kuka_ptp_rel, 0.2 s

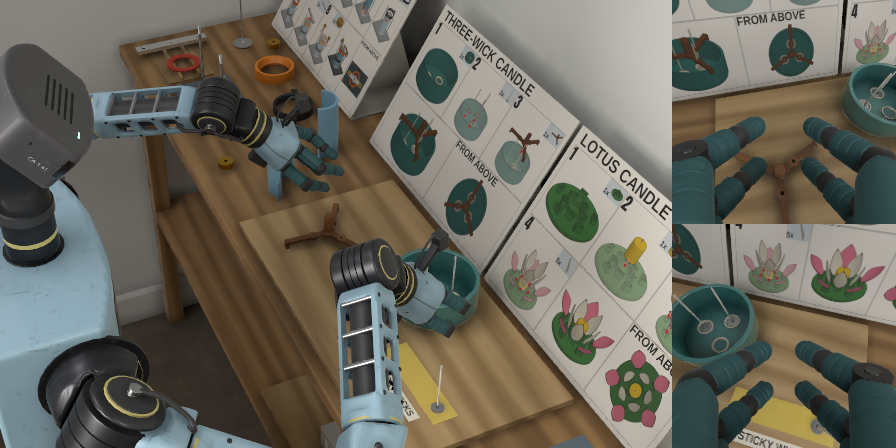R joints 59 31 -59 111 -144 82 -42, 572 -58 149, 67 20 -72, 28 -96 0, 17, tips 19 -17 131, 19 17 131, -19 17 131, -19 -17 131. L joints 19 70 -15 125 -126 59 -60, 544 292 160, 75 -17 -64, -21 -98 0, 28, tips 19 22 131, 19 -22 131, -19 -22 131, -19 22 131. Torso joints 652. Base. Camera -13 -987 1188, 32 71 -63, 91 -41 0

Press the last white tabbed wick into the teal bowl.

R: PTP_REL {A1 -2.37, A2 5.05, A3 1.04, A4 3.97, A5 0.53, A6 -1.21, A7 0.63}
R: GRIP(16.9)
L: PTP_REL {A1 0.05, A2 -0.06, A3 -0.04, A4 -0.04, A5 -0.01, A6 0.03, A7 -0.03}
L: GRIP(28.4)
